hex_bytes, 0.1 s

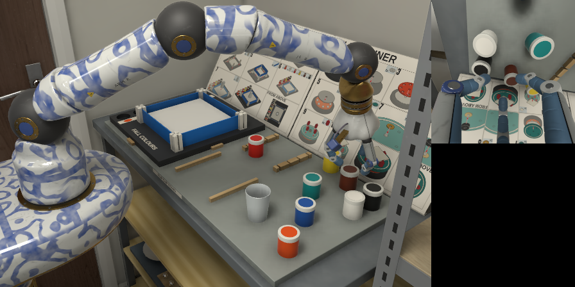R 295 525 842, 17 97 20, -32 -13 94, 51, tips 0 -34 146, 29 17 147, -29 17 147. Base. Camera 644, -1 49 87, 100 3 0

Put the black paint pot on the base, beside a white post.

7B177084C7FB7E081FA33800800800800800800800800800800800800
